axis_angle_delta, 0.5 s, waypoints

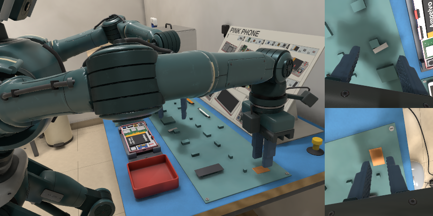R 550 -360 37, 0 0 -100, -5 -100 0, 25. L 434 -102 61, 1 0 -100, -83 56 -1, 59. Base. Camera 222 -735 376, 26 88 -40, 95 -31 -9

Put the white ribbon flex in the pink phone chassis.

right position: 0.0 0.0 0.0
left position: 9.1 4.8 -0.7; rotation: 0.01 0.00 -1.00 36.1; gripper: 9.1
base: 0.0 0.0 0.0
